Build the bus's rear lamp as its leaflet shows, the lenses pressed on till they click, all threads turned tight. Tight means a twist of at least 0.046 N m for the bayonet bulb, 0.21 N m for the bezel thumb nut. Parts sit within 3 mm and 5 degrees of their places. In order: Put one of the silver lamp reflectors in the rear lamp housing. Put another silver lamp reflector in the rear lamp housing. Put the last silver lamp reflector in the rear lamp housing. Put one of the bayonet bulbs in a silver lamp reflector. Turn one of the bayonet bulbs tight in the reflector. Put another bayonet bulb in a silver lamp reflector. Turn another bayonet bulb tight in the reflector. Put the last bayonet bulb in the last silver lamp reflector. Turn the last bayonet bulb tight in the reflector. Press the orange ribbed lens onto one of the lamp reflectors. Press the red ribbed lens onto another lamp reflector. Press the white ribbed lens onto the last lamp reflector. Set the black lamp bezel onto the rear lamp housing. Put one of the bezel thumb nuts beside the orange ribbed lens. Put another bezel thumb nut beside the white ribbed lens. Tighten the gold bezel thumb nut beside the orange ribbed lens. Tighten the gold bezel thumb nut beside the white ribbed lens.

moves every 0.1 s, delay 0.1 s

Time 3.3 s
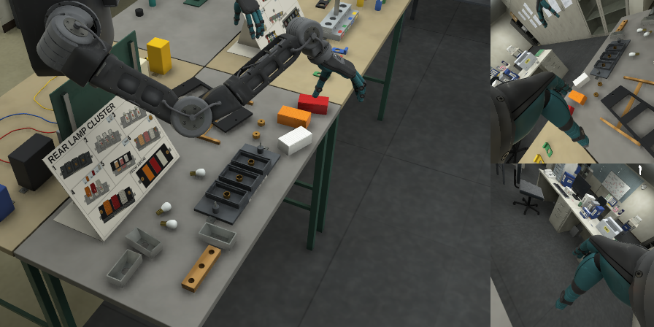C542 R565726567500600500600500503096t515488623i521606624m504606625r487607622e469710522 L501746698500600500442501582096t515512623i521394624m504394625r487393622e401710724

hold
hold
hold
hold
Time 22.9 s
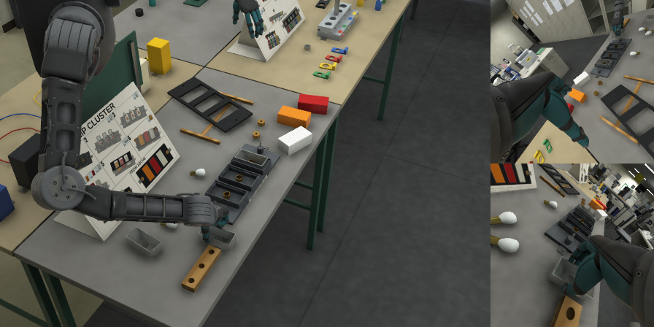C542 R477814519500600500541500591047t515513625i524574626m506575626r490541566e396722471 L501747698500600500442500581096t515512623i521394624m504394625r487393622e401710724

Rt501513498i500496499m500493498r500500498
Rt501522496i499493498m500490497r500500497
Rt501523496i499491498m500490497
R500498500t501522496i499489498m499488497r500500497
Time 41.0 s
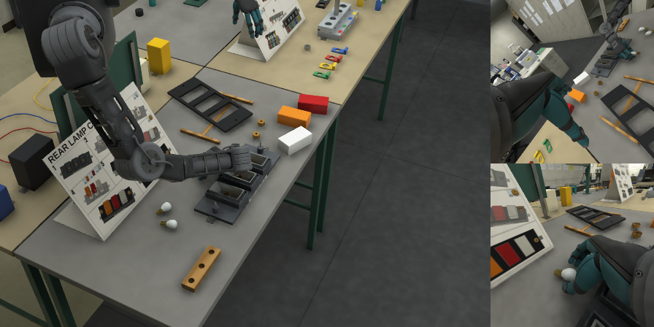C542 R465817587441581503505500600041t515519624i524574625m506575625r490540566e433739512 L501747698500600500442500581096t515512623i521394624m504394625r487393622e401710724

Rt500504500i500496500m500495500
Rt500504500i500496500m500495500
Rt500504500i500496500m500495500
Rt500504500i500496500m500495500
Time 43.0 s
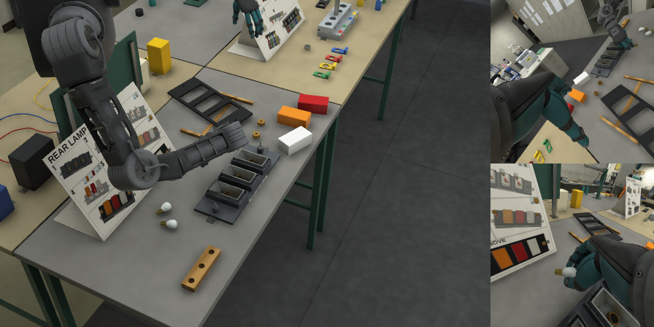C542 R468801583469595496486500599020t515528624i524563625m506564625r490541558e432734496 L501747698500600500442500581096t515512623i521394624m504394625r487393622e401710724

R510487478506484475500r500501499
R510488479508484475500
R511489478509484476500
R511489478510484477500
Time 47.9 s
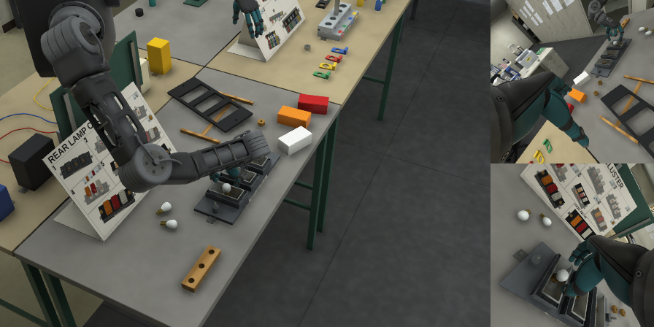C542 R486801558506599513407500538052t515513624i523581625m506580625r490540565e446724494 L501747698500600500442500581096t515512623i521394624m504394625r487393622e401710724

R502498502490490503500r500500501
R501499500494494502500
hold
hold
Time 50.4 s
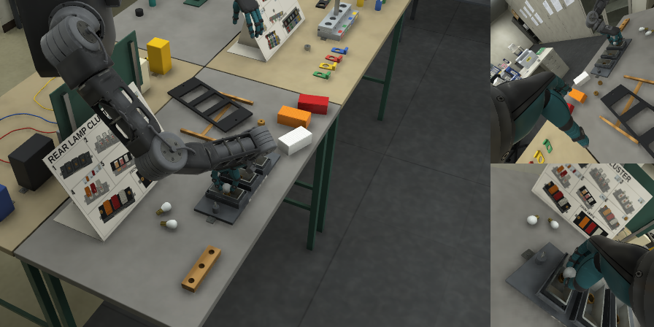C542 R486808559500600499410500544019t515528624i524562625m506562625r490540564e447726498 L501747698500600500442500581096t515512623i521394624m504394625r487393622e401710724

R499501500500548500500m500492497
R499501501500549500500t502517495r500500497e463505472
R500500500500549500500r500500497
R500500500500548500500
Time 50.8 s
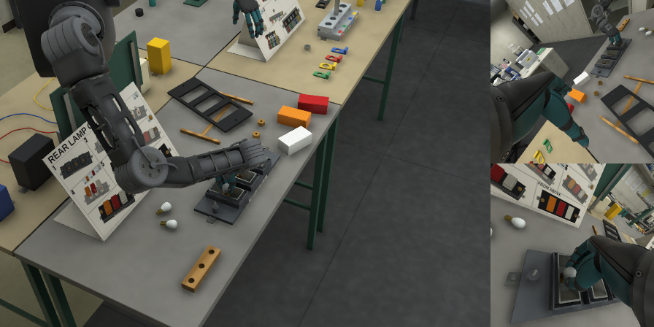C542 R486808559500600499457501590019t514528624i524561625m506561625r490540560e433728487 L501747698500600500442500581096t515512623i521394624m504394625r487393622e401710724

R500501500500548499500t503518495r500501497
R499500500500547499500
R499500500501540499500
R500500500501529500500t504517495r500501499
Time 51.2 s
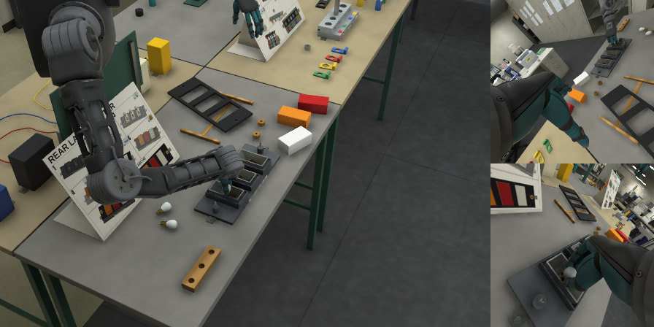C542 R486808559500600499522501598019t513528624i524561625m506562625r490541557e420727480 L501747698500600500442500581096t515512623i521394624m504394625r487393622e401710724

R500499500500516500500
R500497500t508517495i498492498m499490496r500502499
R500496500
R500495500
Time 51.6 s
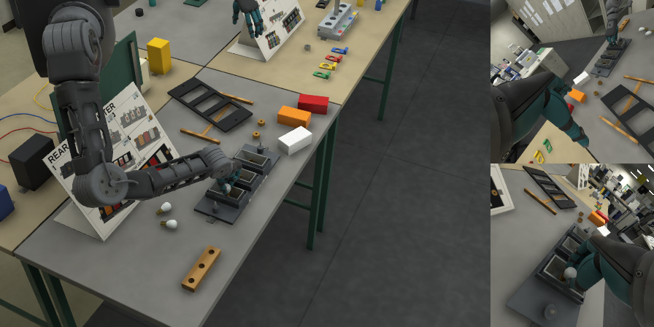C542 R486807559499600500540500592018t511528624i524561625m506563626r490543556e417728479 L501747698500600500442500581096t515512623i521394624m504394625r487393622e401710724

Rt510517495
hold
hold
R501496500t504509498i499496499m500495498
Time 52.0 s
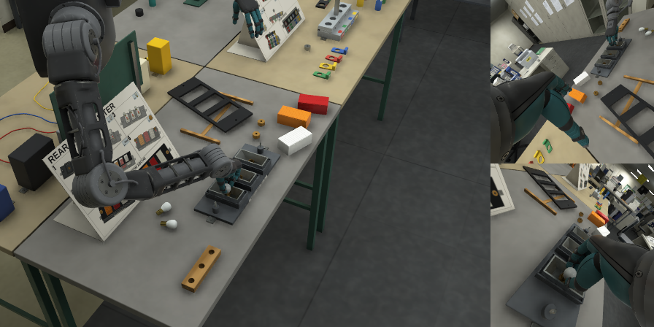C542 R486807559500600500540500592019t513528624i524561626m506563626r490543556e417728479 L501747698500600500442500581096t515512623i521394624m504394625r487393622e401710724

R501496500t498500500i500499500m500499500
R500496500t497498500i500502500m500502500
R500494500t497496500i500504500m500504500
R500487500t499491499i500513499m500512499r500499502
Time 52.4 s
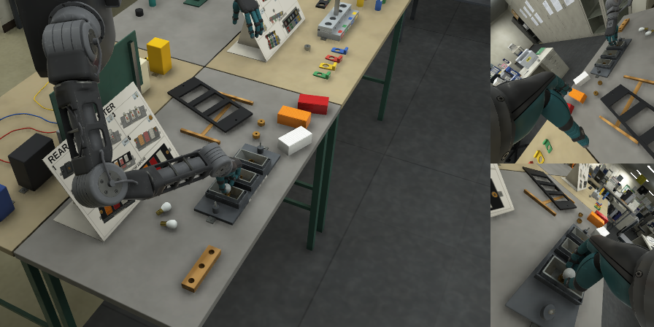C542 R486806559500600500540500592022t513526624i524563626m506564626r490543556e417727479 L501747698500600500442500581096t515512623i521394624m504394625r487393622e401710724

R499478499500498501500t502486500i500518500m500517500r500498506
R494473498502491506500r500497507
R487475496504483512500t502494500m501507500r500498506
R480488496505477517500i499502500r500499505
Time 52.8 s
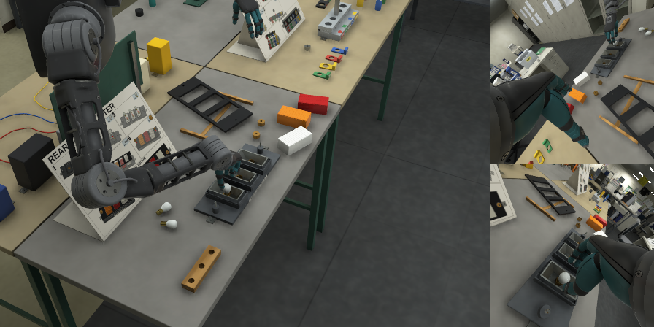C542 R484797559495600501533500594052t514513624i524580626m506580626r490540562e420723475 L500747698500600500442500581096t515512623i521394624m504394625r487393622e401710724

R474502496504475519500t501500500
R471511498503475519500
R472512498501475519500
R473513498499474519500
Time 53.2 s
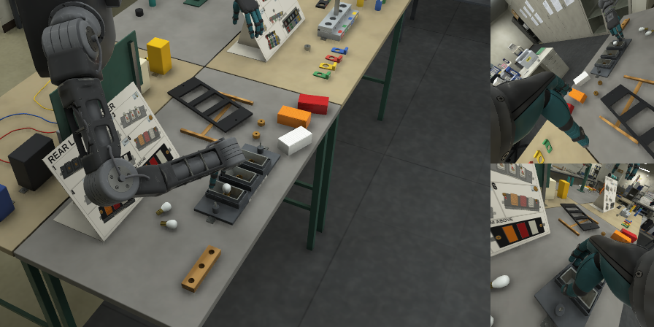C542 R473797557470595500499500600053t515513624i523581626m507581626r490540566e427725480 L501747698500600500442500581096t515512623i521394624m504394625r487393622e401710724

R473513498497474519500
R472513498495475519500
R471513499493475518500
R469514499492475517500
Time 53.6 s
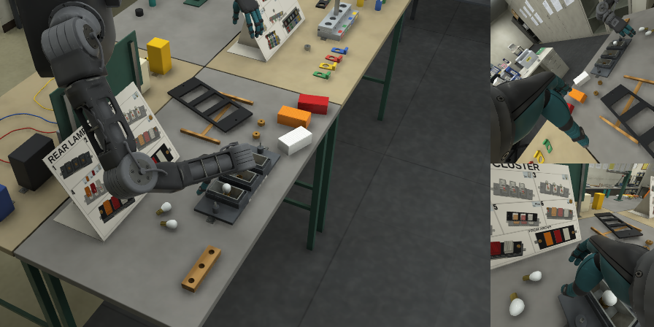C542 R461802555449584481465500594053t515513624i523581626m507581626r490540566e436729492 L501747698500600500442500581096t515512623i521394624m504394625r487393622e401710724

R468514499492476515500
R471513498492481512500
R476510498493486508500
R485506499496492505500
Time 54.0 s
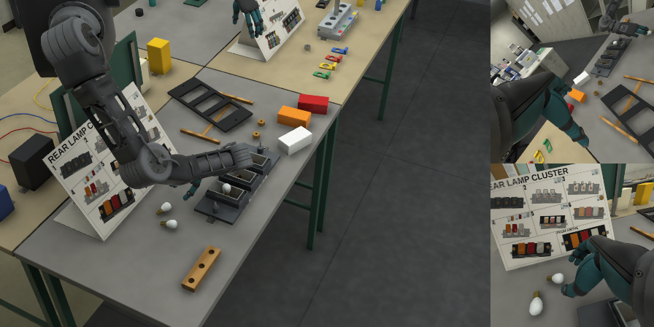C542 R448807554444570456438500579053t515513624i523581626m507581626r490540566e440733502 L501747698500600500442500581096t515512623i521394624m504394625r487393622e401710724

R493503500498496502500
hold
R500500500500500500500
R500500500
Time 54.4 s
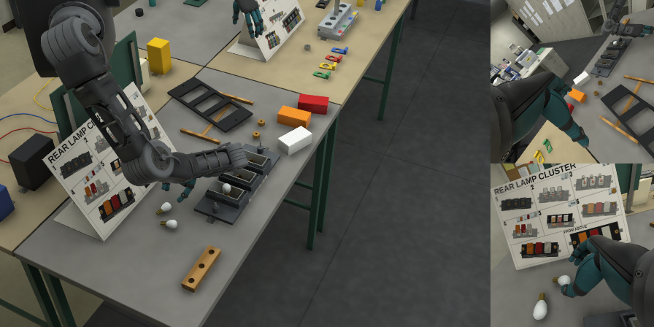C542 R446808553444567451434500575053t515513624i523581626m507581626r490540566e440733504 L501747698500600500442500581096t515512623i521394624m504394625r487393622e401710724

hold
hold
R495510496500501500500t500505500i500495500m500494500
R490519492500502500500
R487523490t500505500i500495500m500494500
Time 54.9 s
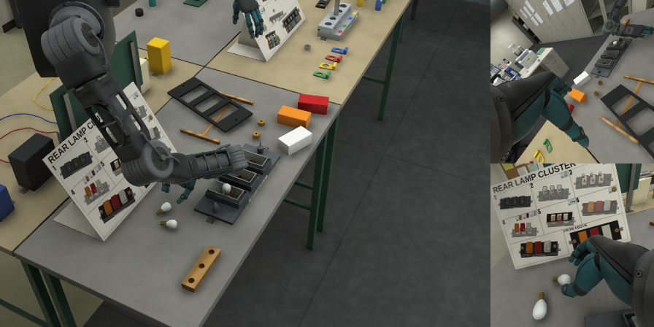C542 R444812552443567452435500576046t515516624i523577626m507577626r490540566e439734504 L501747698500600500442500581096t515512623i521394624m504394625r487393622e401710724

R489520491t500504500i500494500m500494500
R493513495t500504500i500494500m500494500
Rt500504500i500494500m500494500
Rt500504500i500494500m500494500
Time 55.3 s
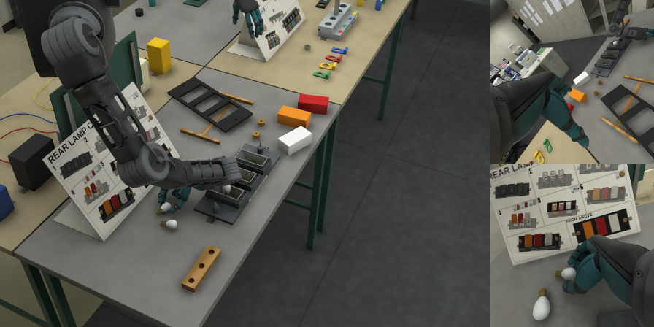C542 R440817549443567452435500576035t515521624i523571626m507570626r490540566e437735504 L501747698500600500442500581096t515512623i521394624m504394625r487393622e401710724

Rt500504500i500494500m500494500
Rt500504500i500494499m500494499
Rt500504500i500494499m500494499
Rt500504500i500494500m499494500
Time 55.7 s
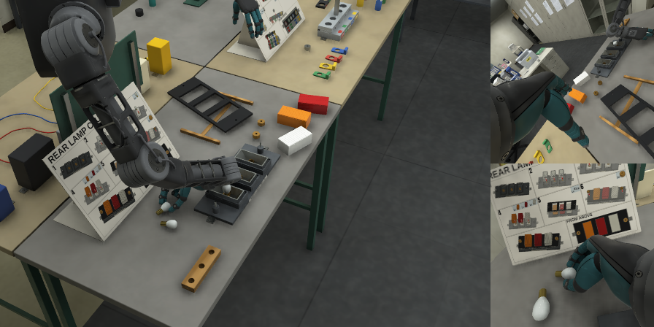C542 R440817549443567452435500576024t515525624i523563625m507564625r490540566e437735504 L501747698500600500442500581096t515512623i521394624m504394625r487393622e401710724

Rt499500500m499498500
Rt500504499i500501500
Rt501510498i499499499m500497498r500500499
Rt502515496i499497498m500494497r500500497
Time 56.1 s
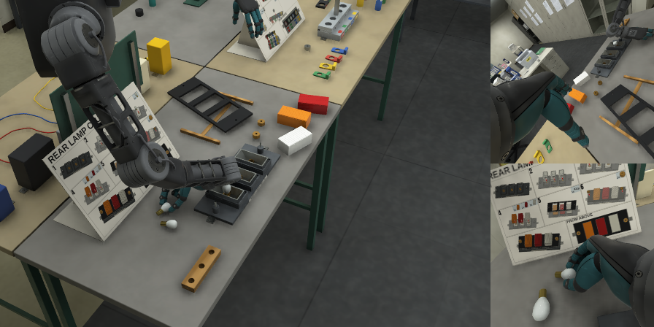C542 R440817549443567452435500576022t515526624i524563625m506563626r490540566e437735504 L501747698500600500442500581096t515512623i521394624m504394625r487393622e401710724

Rt501514497i499494498m500493497
Rt500509498r500500497
R500498500r500500497
R500488500
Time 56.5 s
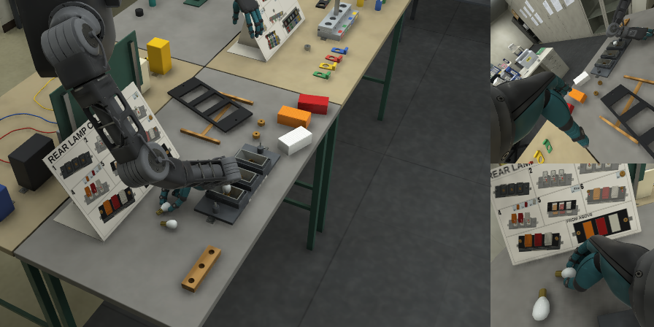C542 R440817549443567452435500576020t515527624i523562625m507562625r490540562e437735504 L501747698500600500442500581096t515512623i521394624m504394625r487393622e401710724

R501476500501500499500t500510498m499494498r500500497
R506466501504500495500
R512463505509499489500i500495499r500501497e494488472
R524468511514498484500
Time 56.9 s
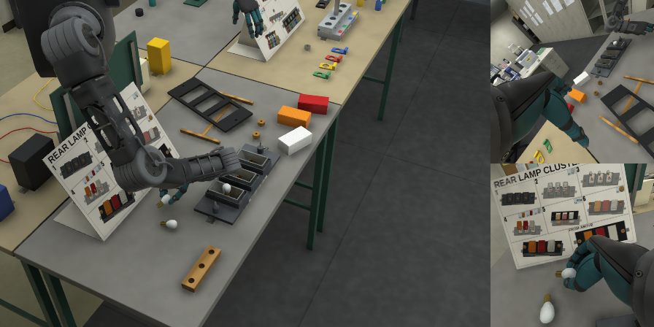C542 R443805551449574456435500576020t515526624i523562625m506562625r490540559e436731495 L501747698500600500442500581096t515512623i521394624m504394625r487393622e401710724

R533476517516498481500
R539482519518498480500r500501499
R538484519519498480500
R536486517519498480500
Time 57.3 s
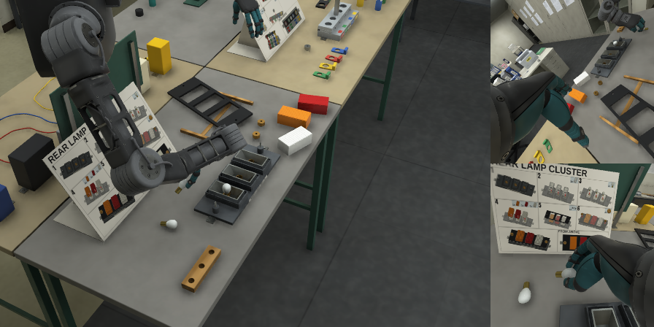C542 R458798559474593476432500574020t515526624i524561625m506562625r490542557e437727490 L501747698500600500442500581096t515512623i521394624m504394625r487393622e401710724

R535487516519498479500r500501499
R535488516520498479500
R534489516520498480500
R536489517520498480500
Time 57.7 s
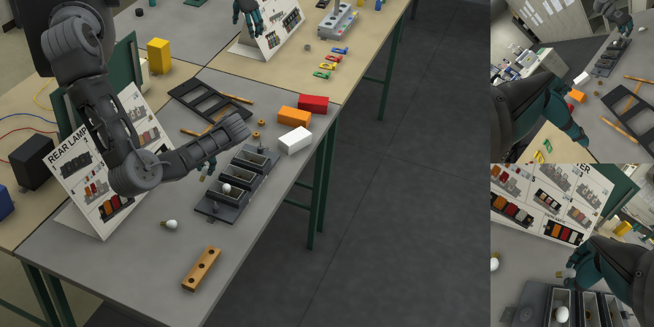C542 R474793566502600502430500571020t515526624i524561625m506562625r490543556e436725486 L501747698500600500442500581096t515512623i521394624m504394625r487393622e401710724

R537489518520498480500t501512497i499495498
R539491519519498480500t500510497i499496498
R538496518518498482500t500511497i499495498
R528509513515498485500t501512497
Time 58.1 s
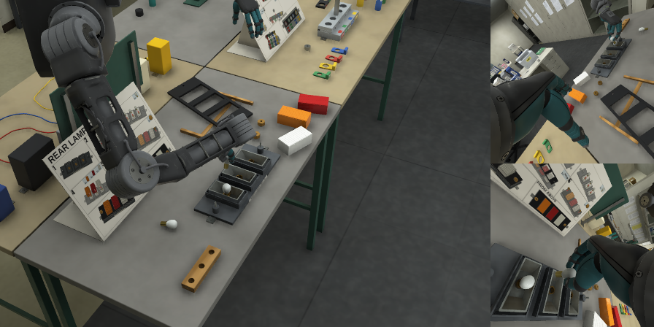C542 R490789575528592529428500569020t515527624i524561625m506562625r490543556e435726487 L501747698500600500442500581096t515512623i521394624m504394625r487393622e401710724

R514522507511499489500t501514497i499494498m500493497
R503527502506500494500
R501522501t501513497
R501512500t500510498i499496499m500495498r500501500
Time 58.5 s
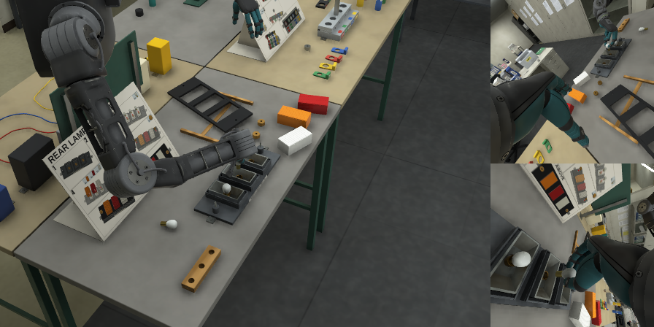C542 R494798577536585539427500569020t515527624i524561625m506562625r490543556e432730490 L500747698500600500442500581096t515512623i521394624m504394625r487393622e401710724

R500505500
hold
Ri499495499
R500500500
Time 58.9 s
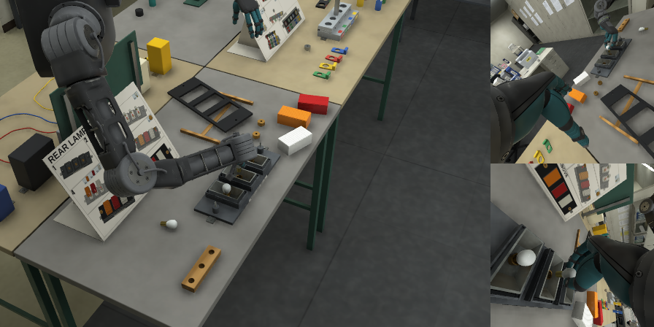C542 R494799577536585539427500569020t515527624i524562625m506562625r490544556e432730490 L501747698500600500442500581096t515512623i521394624m504394625r487393622e401710724

hold
hold
R501508500498500501500
R501515500496500501500
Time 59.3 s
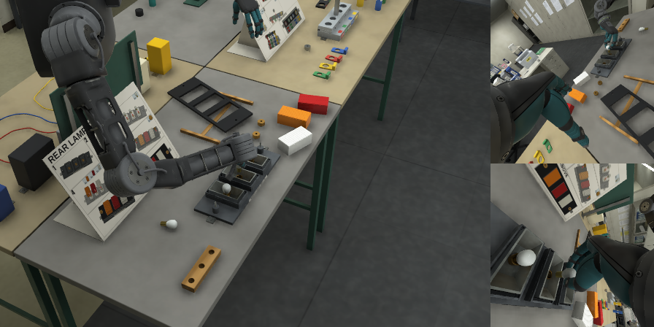C542 R495800577536585538427501569020t515527624i524561625m506562625r490544556e432730491 L501747698500600500442500581096t515512623i521394624m504394625r487393622e401710724

R501517501496500501500
R500515501
R500513500
R500512500
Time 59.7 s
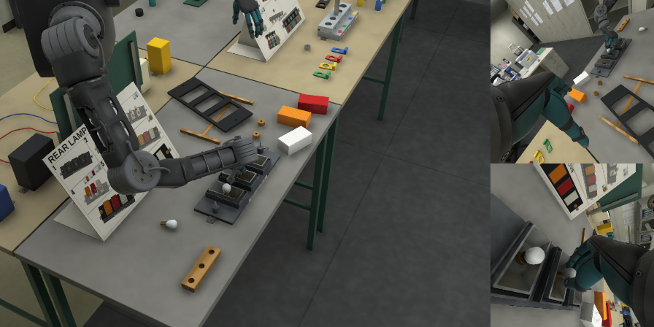C542 R495806577535587535427502568020t515527624i524561625m506562625r490544556e434732494 L501747698500600500442500581096t515512623i521394624m504394625r487393622e401710724

R500507501500505500500
R499503501500511500500
R499501502500515500500t501512497i499494498m500494498
R499500502500515500500t502513497
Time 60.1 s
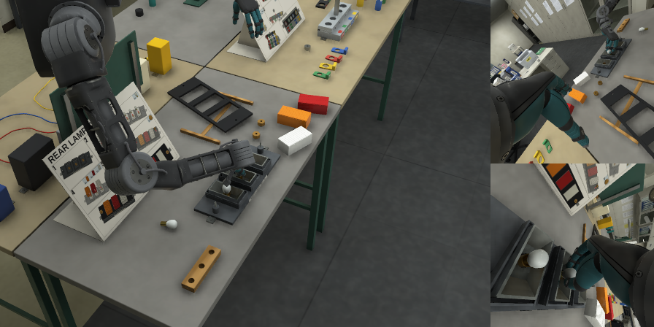C542 R495808577539587530436502577020t514527624i524561625m506562625r490544556e431732493 L501747698500600500442500581096t515512623i521394624m504394625r487393622e401710724

Rt502515496i499493497m500493497
R500500501500504500500
Ri498494498
Rt501510498i499496499m500495499
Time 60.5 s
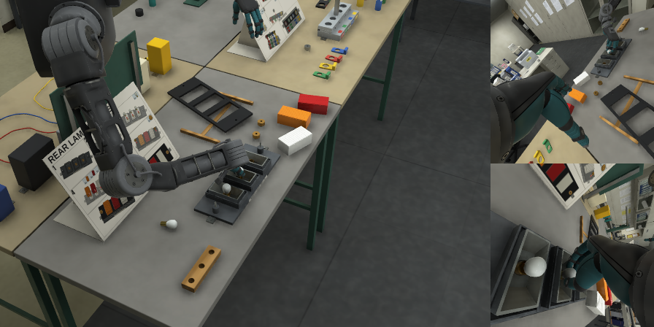C542 R495808577542587527443502582020t515527624i524561625m506562625r490544556e429733492 L501747698500600500442500581096t515512623i521394624m504394625r487393622e401710724

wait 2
Rt500505499i499497499m500497499
R500500500t500501500i499500500m500500499
R500499500t500498500i500502500m500502500
R501497500t500496500i500505500m500504500
R500488500t500490500i500512500m500513500r500499502
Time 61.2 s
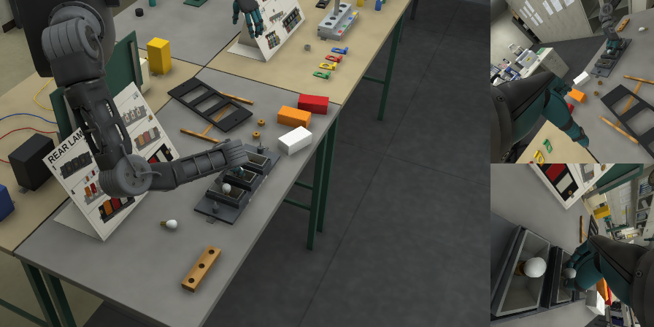C542 R495807577542587527443502582024t515524625i523563625m507563625r490544556e429733492 L501747698500600500442500581096t515512623i521394624m504394625r487393622e401710724

R500480500499498501500t500486499i500516500m500517499r500499505
R501482500497492505500t500491500m500513500r500499505
R503490500494485509500t500496500i500507500r500499505
R504495502491480511500r500499505
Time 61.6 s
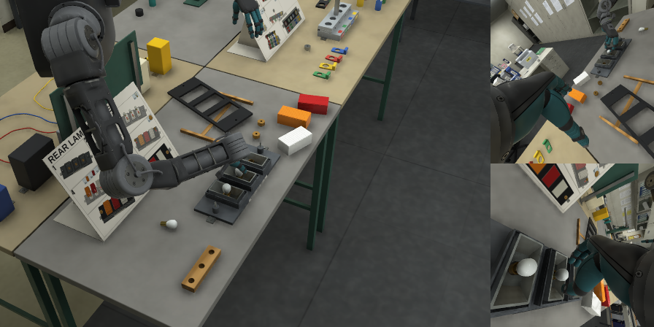C542 R494801577536589527437502578052t515512624i523579625m507580625r490542561e434730492 L500747698500600500442500581096t515512623i521394624m504394625r487393622e401710724

R504497501488478512500t500501500r500498504
R504498501487477511500r500499503
R505498502486477511500
R504498502486478509500
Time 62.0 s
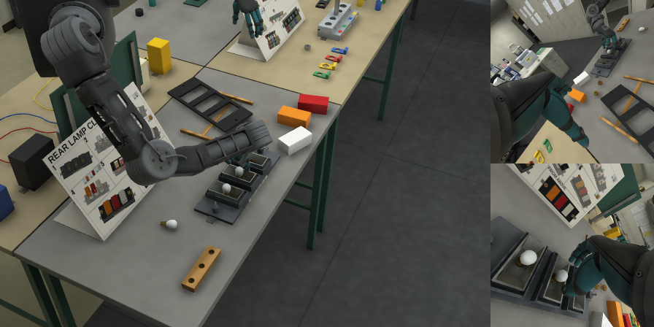C542 R495801577514597519416501555052t515513624i523580625m507580625r490541565e449727504 L501747698500600500442500581096t515512623i521394624m504394625r487393622e401710724

R503498502486479508500
R502498501488483506500
R502498502490487504500
R501499501494492502500
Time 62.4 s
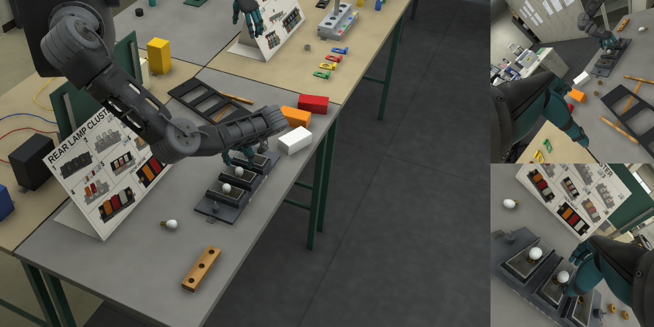C542 R496800578501600504405500530052t515513624i523580625m507580625r490541566e459723518 L501747698500600500442500581096t515512623i521394624m504394625r487393622e401710724

hold
R500501499
hold
hold
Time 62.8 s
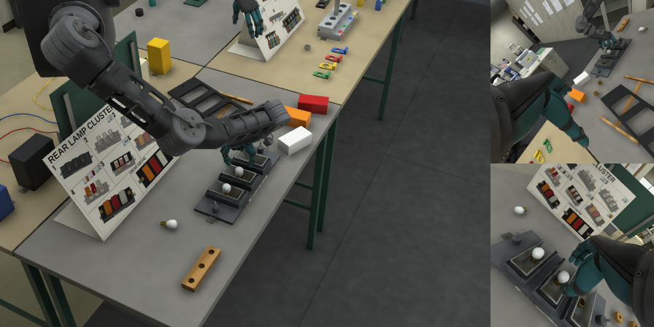C542 R496800577500600500403500525052t515513624i523580625m507580625r490541566e460722520 L501747698500600500442500581096t515512623i521394624m504394625r487393622e401710724

hold
R499508501t500505500i500495500m500495500
R499516501
R499520501t500505500m500495500
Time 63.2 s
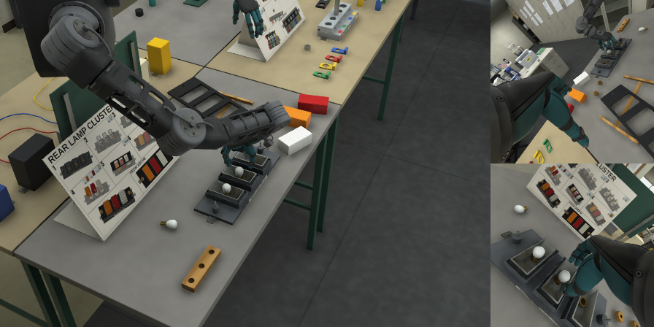C542 R496803578500600500403500526045t515516625i523576625m507577625r490541566e460723521 L501747698500600500442500581096t515512623i521394624m504394625r487393622e401710724

R500517500t500505500i500496500m500495500
R500511499t500504500i500496500m500495500
Rt500504500i500496500m500495500
Rt500505500i500496500m500495500
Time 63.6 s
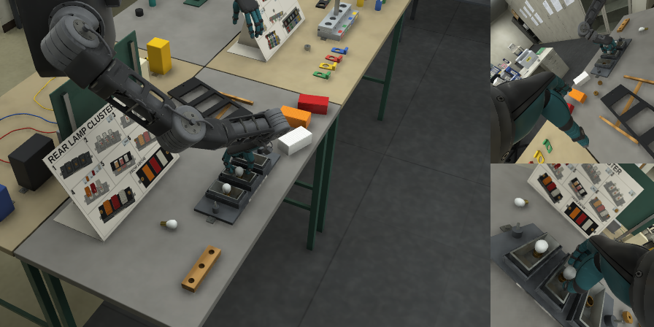C542 R496808578500600500403500526035t515521625i523572625m506571625r490541566e459723524 L501747698500600500442500581096t515512623i521394624m504394625r487393622e401710724

Ri500496500m500495500
Rt500505500i500496500m500495500
Rt500505500i500496500m500494500
Rt500505500i500496500m500494500
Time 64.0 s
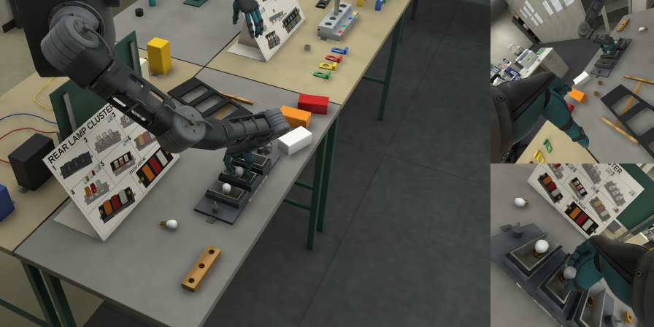C542 R496808578500600500403500526024t515527625i523567625m506565626r490541566e459723524 L501747698500600500442500581096t515512623i521394624m504394625r487393622e401710724

Rt500505500i500496501m500497500
Rt500500499i500496500m500500499
R500500500500502500500t500502499i500499500m500497499
R500501500500510500500t500509498i500497499m500494498
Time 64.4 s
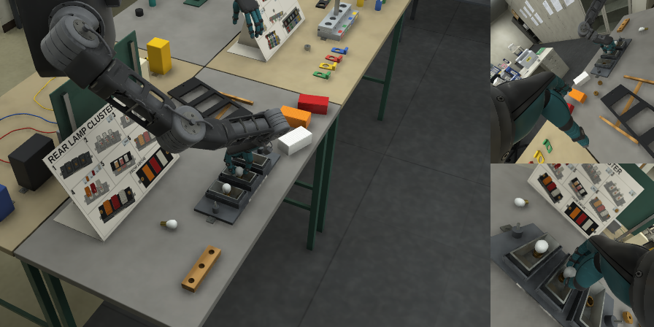C542 R496808578500600500404500526022t515527625i523564626m507564626r490541566e459724524 L501747698500600500442500581096t515512623i521394624m504394625r487393622e401710724

R501501500500521500500t501516496i499495498m499491497r500500497
R501501500500534500500e482512474
R500501501500543500500t501515496i499494498m499491497r500500497
R500500501500548500500t501516496i499493498r500500497
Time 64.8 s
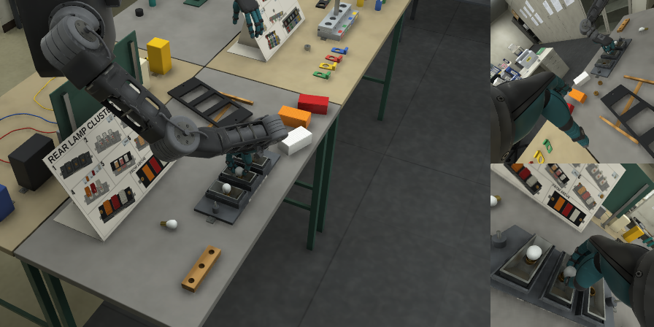C542 R496808578500600500423500564019t515529624i523564625m506563626r490541563e453728514 L501747698500600500442500581096t515512623i521394624m504394625r487393622e401710724

R500500501500549500500t501517495i499492498m500490496
R500500501500549500500t501518495r500500497
R500500501500548500500r500501497
R500500501500548500500e463510477
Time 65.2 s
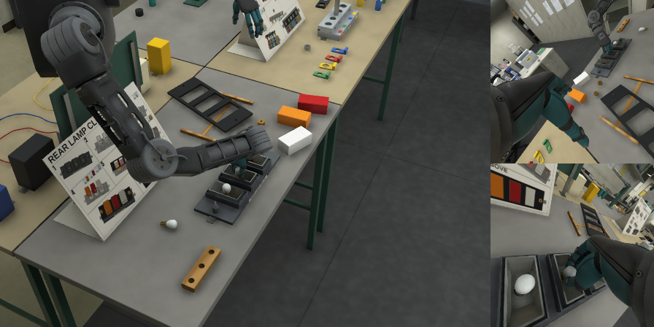C542 R496808578500600499481501598019t515529625i524563625m506562626r490541559e440732500 L501747698500600500442500581096t515512623i521394624m504394625r487393622e401710724

R501500501500547500500r500501497
R501500500500539500500
R501500500500529499500
R501499500500516499500t506519495r500501499
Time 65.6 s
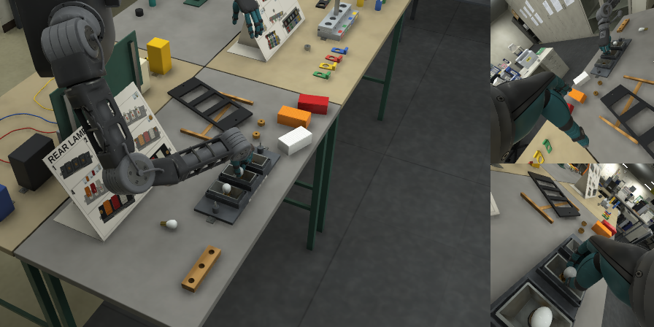C542 R496808578500600500535500594018t511529624i524562625m506562626r490542556e428735495 L500747698500600500442500581096t515512623i521394624m504394625r487393622e401710724

R501497501
R502496500t509519495
R501495500500501500500
R501495501
